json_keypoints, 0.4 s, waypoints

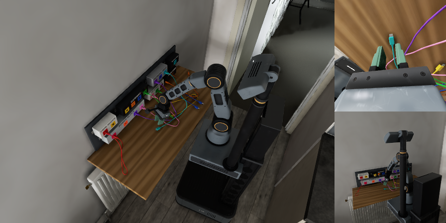R 432 82 988, 16 25 -96, 84 -54 0, 26. Base. Camera 34 859 2099, 26 -59 -76, -92 -40 0
{"arm": {"points": [413.1, 52.5, 1103.1, 412.4, 94.8, 988.4, 451.5, 69.8, 988.3]}, "base": [0.0, 0.0, 0.000]}

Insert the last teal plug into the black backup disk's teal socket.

{"arm": {"points": [403.5, 33.9, 1025.5, 414.6, 92.7, 918.9, 453.2, 66.8, 918.7]}}
